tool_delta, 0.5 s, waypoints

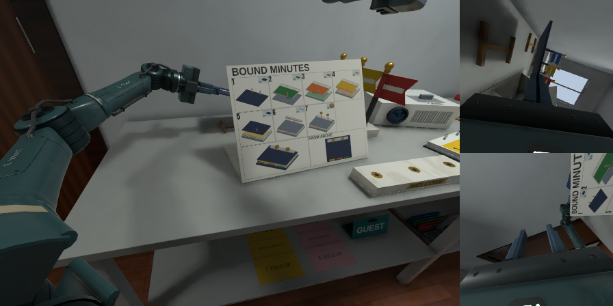R 168 -62 404, -58 9 81, -5 99 -15, 40. L -49 191 676, 89 29 36, 25 -96 15, 3. Base. Head 29 34. Camera 351, 0 56 83, 100 0 0

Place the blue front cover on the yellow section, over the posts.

R500501507 L461623451483503489497 B500500500 E499500
